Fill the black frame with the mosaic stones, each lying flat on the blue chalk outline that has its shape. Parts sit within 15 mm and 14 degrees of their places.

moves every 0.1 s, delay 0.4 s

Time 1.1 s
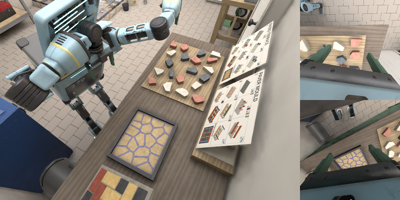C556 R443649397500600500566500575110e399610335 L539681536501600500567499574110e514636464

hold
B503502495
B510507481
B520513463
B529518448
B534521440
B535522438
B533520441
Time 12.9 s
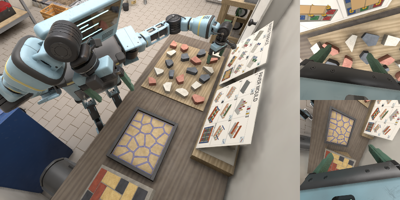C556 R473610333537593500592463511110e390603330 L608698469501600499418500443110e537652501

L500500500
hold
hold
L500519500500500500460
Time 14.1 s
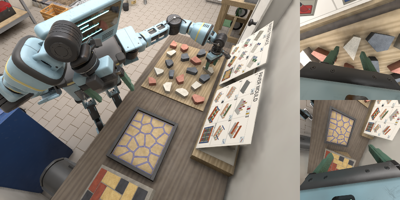C556 R473610333537593500592463511110e390604330 L607719470499600500416500445066e537654501

L500500500
hold
L500498500500500500490
L500486500500500500490
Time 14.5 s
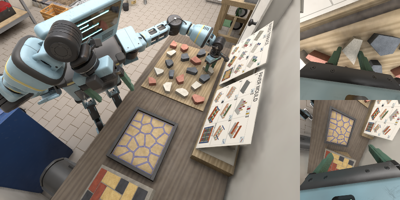C556 R473610333537593500592463511110e390604330 L607723470499600500416499445048e537654500

L499473498
L493465490500499500500
L485464478500497500500e497499504
L476476464500496500500e498501503
L469489452499496501500e500501500
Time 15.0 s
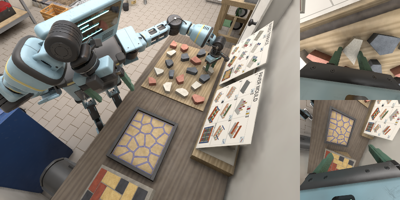C556 R474610333537593500592464511110e390604330 L607721470499600500416499445047e537654501

L465497448500495501500e503500496
L464499447500495501500e506504493
L464500446499495500500
L465500446499495500500
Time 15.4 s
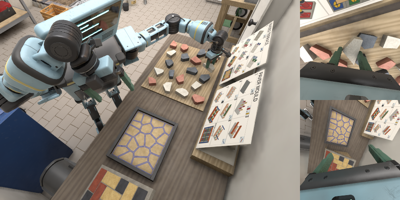C556 R473610333537593499592463511110e390603330 L601707461500600500418500442047e536653502

L464501447500496501500
L465499448500496501500
L465499447499495501500
L465500447499495500500
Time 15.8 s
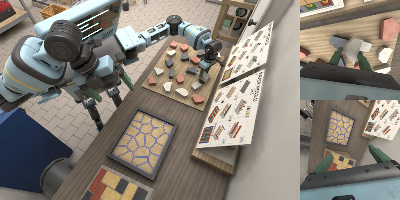C556 R473610333537593499592463511110e390603330 L583707435500600500423500436047e540655497

L465500447500495500500
L465500448500495501500
L465499448499495501500
L464499447499495500500e510511448
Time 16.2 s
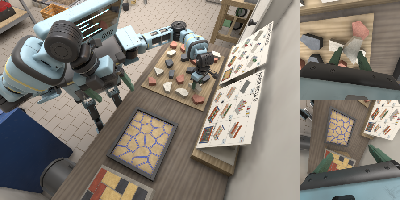C556 R473610333537593499592464511110e390603330 L568707412499600500428500431047e547660484

L465499447500495500500e507509444
L465499447500496500500e503508442
L465500448500496500500e499505443
L465499448499495500500
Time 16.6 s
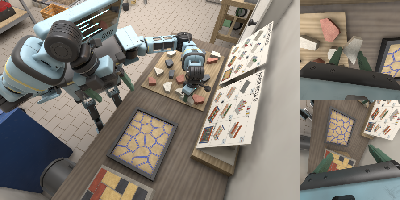C556 R473610333537593499592464511110e390603330 L554707392499600500432500426047e552665468

L464500448499495501500
L464500447500495501500
L465500447500496500500e481493443
L465499448499496500500e478488447
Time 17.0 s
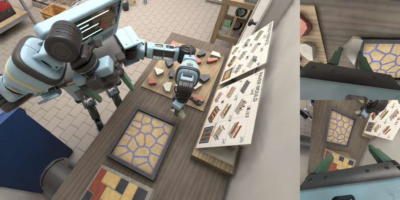C556 R473610333537593500592464511110e390603330 L538707369500600501438500422047e553668443

L465498448499495500500e473491448
L465500447500495500500e467495448
L465501447500496500500
L465501448499496500500
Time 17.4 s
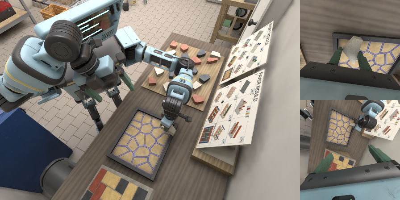C556 R473610333537593499592464511110e390603330 L522707346499600501444501417047e546668417

L468504452499496500500
L473506458499496500500
L480505468499497500500
L486502478499498500500
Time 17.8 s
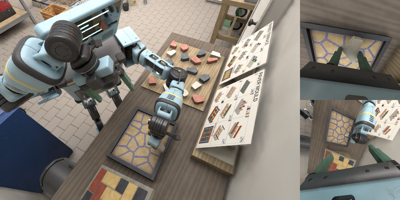C556 R473610333537593500592464511110e390604330 L505707320499600501450501413047e527664389

L494500489
hold
hold
hold
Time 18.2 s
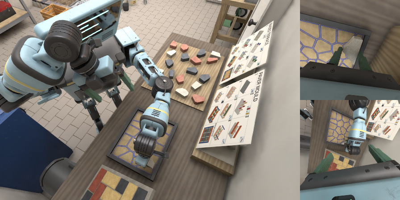C556 R473610333537593500592463511110e390603330 L493709304500600501455500411047e510663378

L502511500
L504521500500500499500
L503523500
L501518500
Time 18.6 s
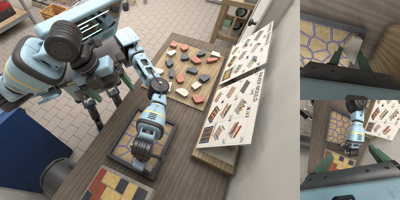C556 R473610333537593500592463511110e390604330 L493709302500600500455500410047e510663377

L500512500
L500507500
hold
hold
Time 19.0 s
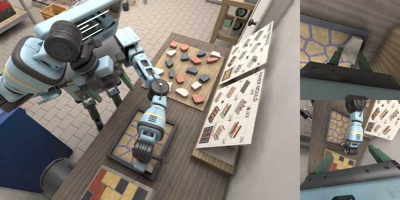C556 R473610333537593500592463511110e390604330 L494716302500600500455500410047e510666377

hold
L500500500500500500510
L500500500500500500506
hold
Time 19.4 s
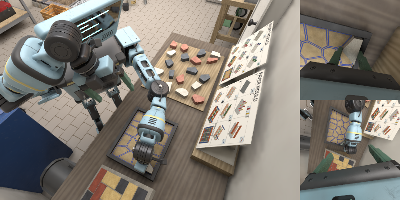C556 R473610333537593500592463511110e390604330 L494720302500600500455500410047e510668378

hold
L501494501
L503482504500501500500
L510479514500503500500
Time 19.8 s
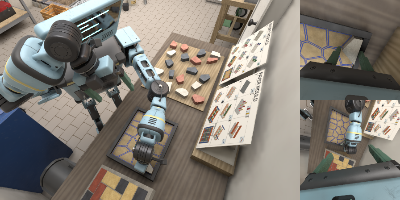C556 R473610333537593500592463511110e390603330 L494720302500600500455500410053e510668378

L519486531500505500500
L528494545500507500534
L533498552500509500500
L535500555501509500500
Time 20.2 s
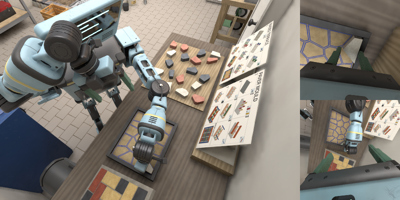C556 R473610333537593500592463511110e390603330 L495715303501600500454500411053e514666380

L535501557501509500500
L534501556500509500500
L535501556500510500500
L535500556501510500500
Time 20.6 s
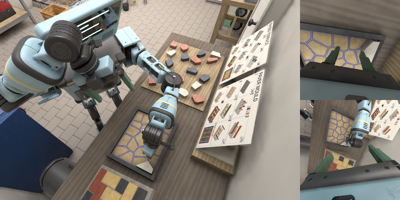C556 R474610333537593500592463511110e390604330 L505712320501600499446500416069e530667393

L535500556501509501500
L535500556501509501500
L535500555500509500500
L535500555500509499500
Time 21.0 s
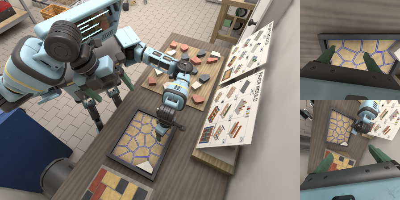C556 R473610333537593500592463511110e390604330 L521713344501600499435500424087e546669417

L535500555501509500500e500489560
L534500555501509500500
L534500555500509500500
L535500556501510500500
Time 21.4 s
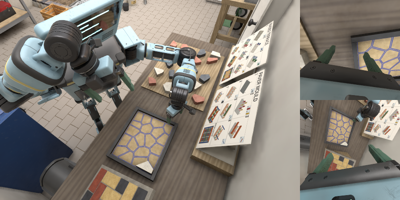C556 R473610333537593500592463511110e390604330 L538713372500600499424500435087e554667451

L535500555501510500500
L535500555500509500500
L534500555500509499500
L535499555501509499500
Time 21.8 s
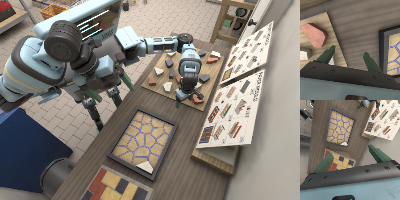C556 R473610333537593500592463511110e390603330 L552713393500600499416500445087e552663470

L535499555501509500500
L535500555500510500500e481494527
L534500555500510500500
L534500554501509500500
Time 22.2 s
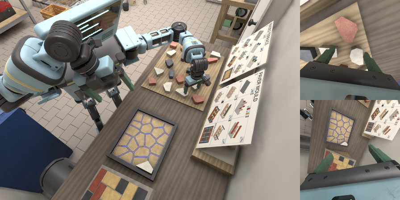C556 R473610333537593500592463511110e390603330 L569713420500600500409500459087e542657495

L535500555501509500500
L535500555500510499500
L535500555500510499500e497502504
L534501555501509500500
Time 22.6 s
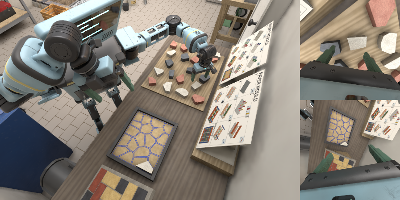C556 R473610333537593500592463511110e390604330 L584712444499600499404499472087e535654504

L534502555501509500500
L533503552501509500500
L530505547501509499500
L525506538501507499500
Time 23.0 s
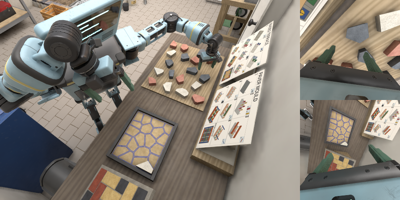C556 R473610333537593500592463511110e390603330 L598712465499600499401499485087e533653506

L519505528501505500500
L511503515501503500500
L505501505
L501500500500501499500
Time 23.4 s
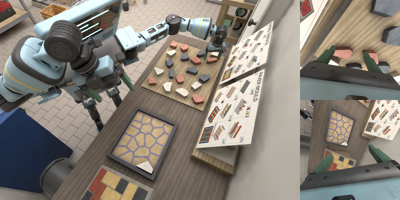C556 R473610333537593500592463511110e390603330 L612714488499600500400499498087e537655501

hold
L500500500
L500504499
L500511499
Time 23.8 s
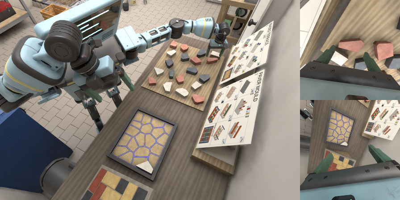C556 R473610333537593500592463511110e390603330 L618715496499600500400499503087e541657496

L500515499500501500500
L500516499
L500513500
L500507500
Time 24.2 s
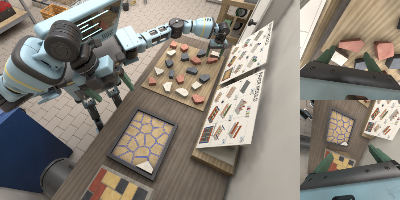C556 R473610333537593500592463511110e390603330 L617716496499600500400499503087e541657496

L500502500500500500478
hold
L500500500
hold
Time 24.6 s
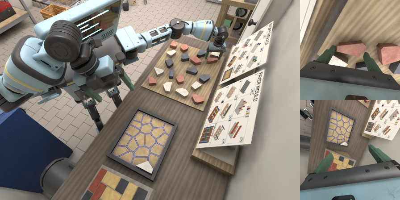C556 R473610333537593500592463511110e390603330 L617722496499600500400499504087e541658495

L500493500500500500490
L500479500500500500490
L495468494
L487463482e488494517
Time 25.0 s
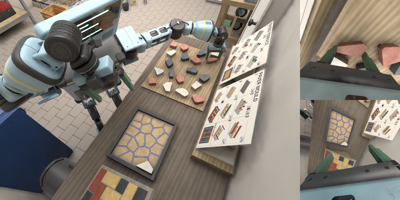C556 R473610333537593500592463511110e390603330 L617723496499600500400499504078e541658495

L480470470
L473484460
L467495453500499500500
L464499448
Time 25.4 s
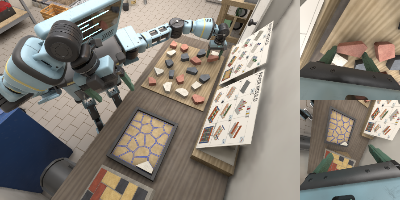C556 R474610333537593500592464511110e390603330 L617715495499600500400499504078e540656497

L462499445e494501507
L462500445
L462500445
L461501445499499501500
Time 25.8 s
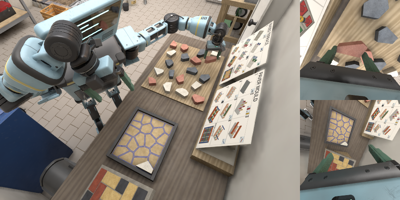C556 R473610333537593500592464511110e390603330 L606707479500600501400500503078e533653506

L461501444
L462501444
L461501444
L462500445
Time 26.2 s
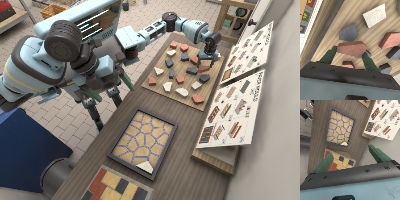C556 R473610333537593500592464511110e390603330 L587707453500600501400500503078e532653507

L462500445
L462500445499499501500
L462500446
L462500446
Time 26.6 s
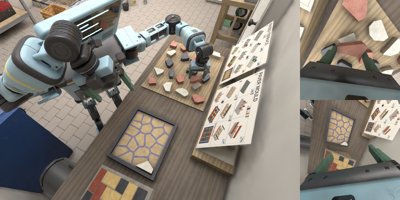C556 R473610333537593500592464511110e390603330 L572707432500600501400500502078e537654501

L462500446e519511446
L463499446e515508443
L462498446500499500500e511507439
L462500446e506508437
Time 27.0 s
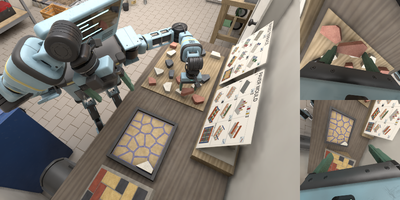C556 R473610333537593499592464511110e390603330 L555707408500600500400500501078e547659485

L462500446e501507437
L463499446e495505437
L463499446e489504436
L462500446499500501500e484503438
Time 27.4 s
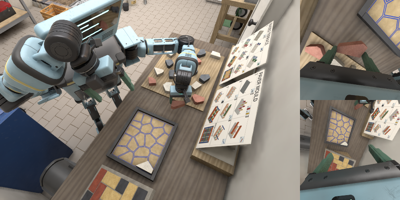C556 R473609333537593499592463511110e390603330 L539707385500600501400500501078e553664459

L462500446499499501500e479501440
L462499446e474499442
L462500446e469498443
L462500446e465497446
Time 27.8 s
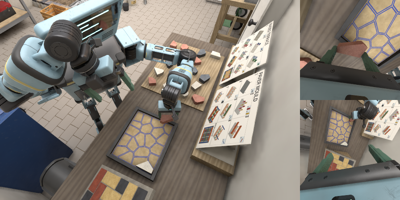C556 R473610333537593499592464511110e390603330 L520707358500600501400500500078e549667424

L464502448e462495451
L467504451e460497457
L472505458
L479505469500500500500
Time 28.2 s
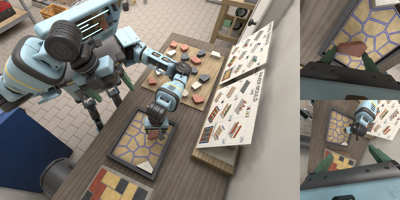C556 R473610333537593500592464511110e390604330 L503707334500600501400500499078e535666399

L488502480
L495500491
hold
L501500500
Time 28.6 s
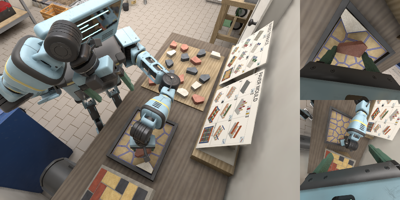C556 R473610333537593500592463511110e390603330 L489709315500600501400500499078e519665383

hold
hold
L501503500
L501510500
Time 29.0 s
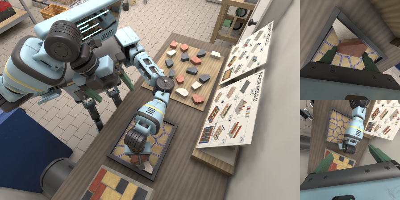C556 R473610333537593500592463511110e390603330 L486709311501600501400501499078e516664381

L501521500
L500526500
L500519500
L500508500
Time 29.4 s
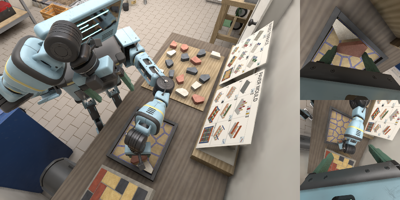C556 R473610333537593500592463511110e390603330 L487710311500600501400500499078e516665381

hold
hold
hold
L500500500500500500510
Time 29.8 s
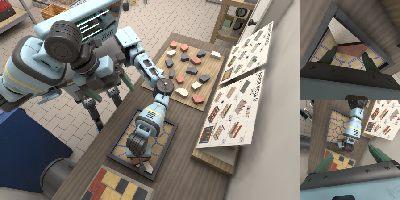C556 R473610333537593500592463511110e390603330 L487719311500600501400500499078e516670382

L500500500500500500506
hold
hold
L501497501
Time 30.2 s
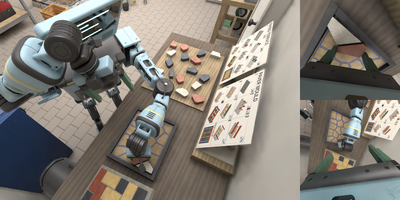C556 R473610333537593500592463511110e390603330 L487720311500600501400500499086e516670382

L502486503
L506479510500502500500
L514484526500505500500
L523492541500506500491
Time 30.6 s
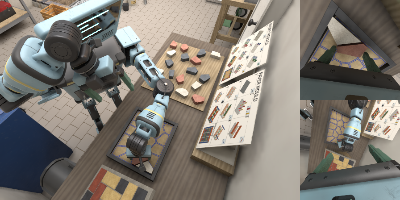C556 R473610333537593500592463511110e390603330 L487719311500600501400500499084e517670382

L528498550500507500500
L530500554500509500500
L530500556500509500500
L530500556500509500500
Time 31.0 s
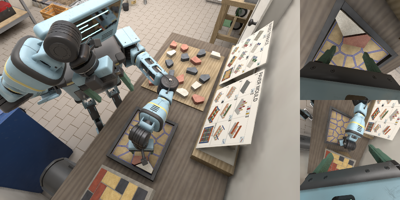C556 R473610333537593500592463511110e390604330 L493713322501600501400501505078e527668390

L531500556501509500500
L531501556501509500500
L531501556501508500500
L531500556501508500500
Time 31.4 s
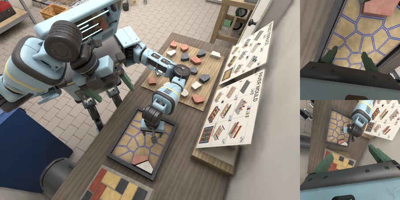C556 R473610333537593500592463511110e390604330 L506713345501600499402501518075e544669412

L530500556500509500500
L530501556500509500500e503489567
L530500555501508500500
L531500555501508500500
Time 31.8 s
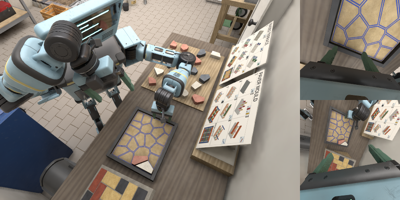C556 R473610333537593500592463511110e390604330 L518713366501600500404501529075e551669431

L530500555501509500500
L530500555500509500500
L530500555500509500500
L531500555501508499500
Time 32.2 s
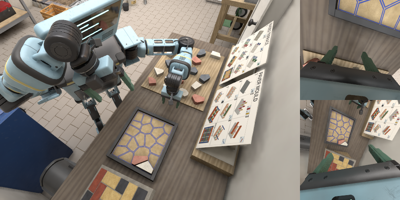C556 R473610333537593500592463511110e390603330 L533713394500600500410500543075e552664468

L531500555501508499500e469486547
L530499554500509500500
L530499554500509500500
L531500555501509500500
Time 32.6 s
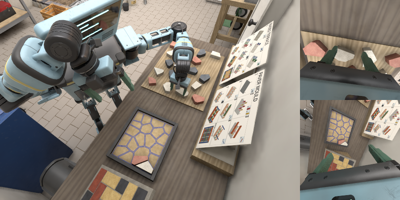C556 R473610333537593500592463511110e390603330 L547713418500600500416500554075e541656495

L531500555501509500500e473493524
L530500555501509500500e475497521
L530500555501509499500e479497516
L530500555501509499500e483497512
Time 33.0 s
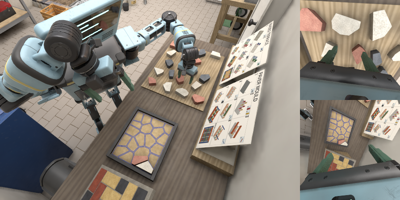C556 R473610333537593500592463511110e390604330 L558713438500600499423500563075e531652508

L531500555500509500500e488498508
L531500555500509500500e492499505
L530499555501509500500e497501502
L530500554501509500500e502503499
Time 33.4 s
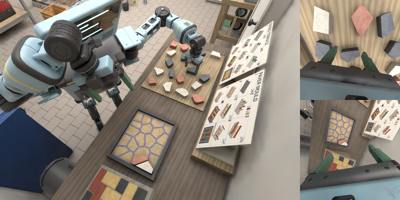C556 R473610333537593500592463511110e390603330 L573713466500600500433500574075e518649519

L530501554501509500500e507504496
L530503553501508500500e510506493
L527506549501508500500
L523506541501507499500
